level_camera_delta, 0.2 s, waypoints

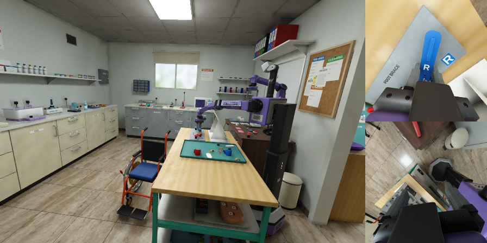R 830 62 1839, 0 100 0, 80 0 -59, 94. L 220 469 1778, 0 100 0, 90 0 43, 31. Base. Camera 523, 1 22 98, 100 -5 0

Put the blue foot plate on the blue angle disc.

R500500500 L500501500500500500511
